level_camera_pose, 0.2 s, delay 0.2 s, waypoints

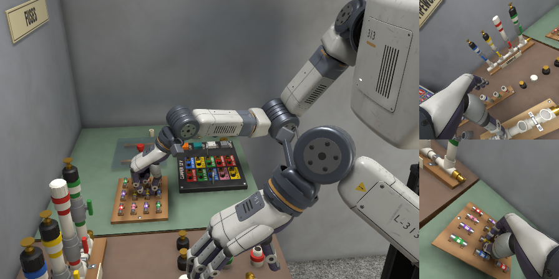R -171 602 866, 0 100 0, -99 0 -11, 0, tips 15 36 124, 16 57 125, 6 44 73, -10 40 65, -21 40 59. L 38 425 416, 0 100 0, 99 0 12, 96, tips 15 12 123, 21 -106 124, 4 -106 125, -13 -107 122, -28 -104 102. Base. Camera 629, 0 46 89, 100 0 0
R457651466500600500401500489000t500500500i500500500m500500500r500500500l500500500 L509606354500600500599500512096t500500500i500500500m500500500r500500500l500500500 B500500500

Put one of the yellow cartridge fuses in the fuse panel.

R460646466500600500401500489000t501512496i502489496m500500496r500500496l501500497
